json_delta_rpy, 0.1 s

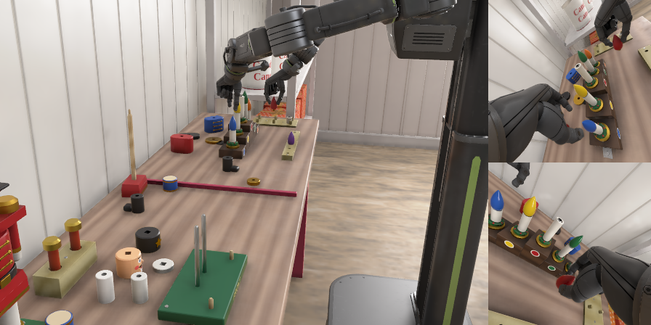R 460 -267 137, -1 0 -100, 98 -20 -1, 7, tips 13 26 104, 13 54 105, 5 37 54, -9 35 48, -18 35 44. L 562 -69 164, 0 0 -100, -55 84 0, 22, tips 13 -15 105, 13 -63 105, 5 -36 62, -8 -34 55, -18 -32 50. Base. Camera 249 1355 507, 18 -92 -34, -98 -19 1

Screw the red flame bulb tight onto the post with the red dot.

{"right": {"position": {"x": 15.4, "y": 9.9, "z": 14.6}, "rotation": {"roll": -0.2, "pitch": 0.0, "yaw": 1.8}, "grip": 0.00}, "left": {"grip": 0.28}}
